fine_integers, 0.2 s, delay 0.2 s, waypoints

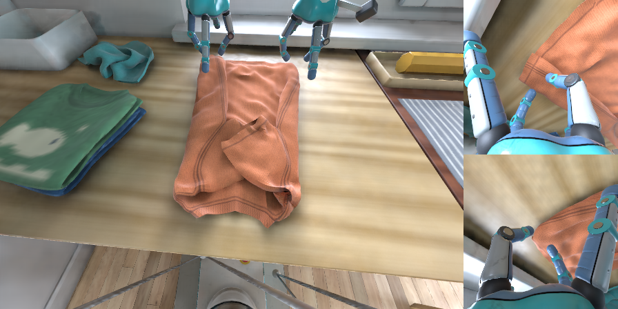R 563 -156 43, 4 5 -100, -4 100 5, 34, tips 0 -24 123, 96 0 108, 0 24 123, -96 0 108. L 587 48 47, 6 0 -100, -9 -100 -1, 27, tips 0 20 123, 96 0 109, 0 -20 123, -91 0 113. Base. Head 0 56. Camera 149 0 240, 56 0 -83, 0 -100 0
56322,-15629,4280,-639,31026,728,3429,0,-2379,12317,9636,0,10843,0,2390,12330,-9626,0,10842,58656,4826,4668,-31343,1423,-960,2660,0,1975,12335,9605,0,10875,0,-2025,12301,-9128,0,11280,0,0,0,16,9789

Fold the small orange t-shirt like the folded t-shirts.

56541,-15533,3910,-633,30988,726,3484,0,-2375,12320,9650,0,10873,0,2383,12334,-9540,0,10883,58912,4696,4188,-31344,1420,-1033,2549,0,2055,12264,9638,0,10867,0,-1984,12299,-9489,0,10930,42,-4,7,16,9690
